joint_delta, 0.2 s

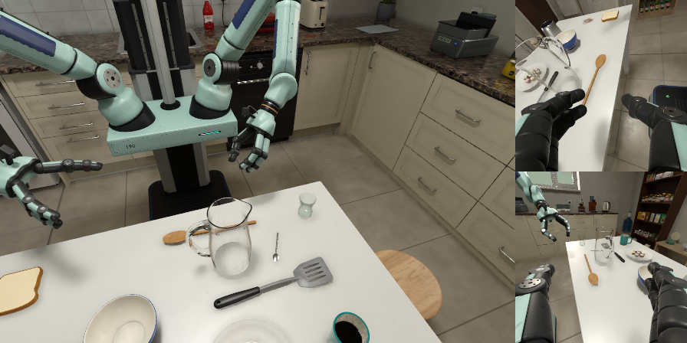R joints 33 26 -2 113 38 82 -78, 550 -270 232, 38 88 -29, 91 -40 -3, 152, tips 0 -92 177, 15 90 178, -15 90 178. L joints 30 15 13 136 52 31 -72, 489 182 169, 36 -62 -69, -93 -28 -23, 60, tips 0 46 177, 15 -37 178, -15 -37 178. Torso joints 456. Camera 1151 3 720, -71 25 -66, 32 95 2

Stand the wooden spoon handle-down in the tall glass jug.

R500500500500499501500500 L416533527474391414681494t500498500i500502500m500502500
